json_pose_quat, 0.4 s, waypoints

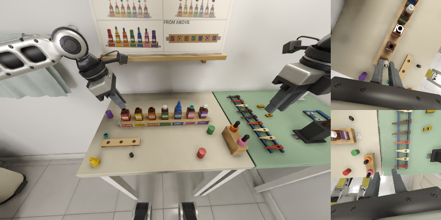R 348 -319 172, 1 1 -100, 21 -98 0, 30. L 426 158 119, 7 -27 -96, -96 -28 0, 14. Base. Head 0 45. Camera 121 0 389, 71 0 -71, 0 -100 0
{"right": {"position": [0.348, -0.319, 0.172], "rotation": [0.002, -0.994, -0.108, -0.003], "gripper": 0.030}, "left": {"position": [0.426, 0.158, 0.119], "rotation": [0.087, 0.790, -0.596, 0.113], "gripper": 0.014}, "base": [0.000, 0.000, 0.000], "head": [-0.003, 0.785]}

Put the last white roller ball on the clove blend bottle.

{"right": {"position": [0.349, -0.319, 0.172]}, "left": {"position": [0.429, 0.166, 0.117], "rotation": [0.089, 0.797, -0.586, 0.120], "gripper": 0.000}}
